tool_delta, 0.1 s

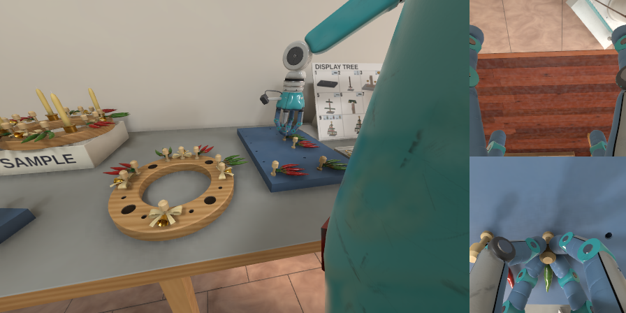R 174 179 508, 0 100 -1, 56 0 83, 9, tips 0 -11 123, 11 0 124, 0 11 123, -11 0 123. L -390 -102 -230, 0 100 0, 60 0 80, 126, tips 0 73 123, 73 0 123, 0 -73 123, -73 0 123. Base. Head -53 29. Camera 236, 0 48 88, 100 0 0

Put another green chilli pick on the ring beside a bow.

R500500500500500500491t500509495i485500491m500487493r514500492 L500500500 B500500500
